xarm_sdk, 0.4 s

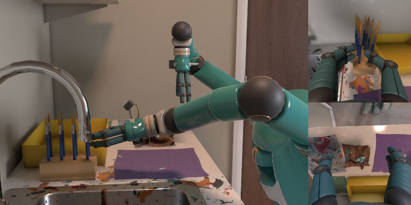R 386 -209 176, -1 0 -100, 0 100 0, 126, tips 0 -75 146, 12 74 147, -12 74 147. L 691 117 119, 96 -18 -22, -18 -98 0, 22, tips 0 20 146, 12 -19 146, -12 -19 146. Base. Camera 637 1159 412, -11 -98 -18, -99 11 -1
right.set_servo_cartesian([386.3, -208.8, 176.5, 179.9, -0.4, -180.0])
right.set_gripper_position(850)
right.move_thumb(0.0, -74.9, 145.6)
right.move_index(11.5, 73.6, 146.7)
right.move_middle(-11.5, 73.6, 146.7)
left.set_servo_cartesian([690.7, 117.3, 119.2, -179.3, -77.2, -11.1])
left.set_gripper_position(146)
left.move_thumb(0.0, 20.1, 145.6)
left.move_index(11.5, -18.7, 146.2)
left.move_middle(-11.5, -18.7, 146.2)
base.move(0.0, 0.0, 0.0)

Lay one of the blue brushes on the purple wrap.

right.set_servo_cartesian([386.5, -208.9, 176.1, 179.9, -0.4, -180.0])
left.set_servo_cartesian([706.4, 114.0, 115.1, -179.3, -77.3, -11.1])
left.set_gripper_position(150)
left.move_thumb(0.0, 20.6, 145.5)
left.move_index(11.5, -19.0, 146.3)
left.move_middle(-11.5, -19.0, 146.3)
base.move(-0.1, 0.2, 0.0)
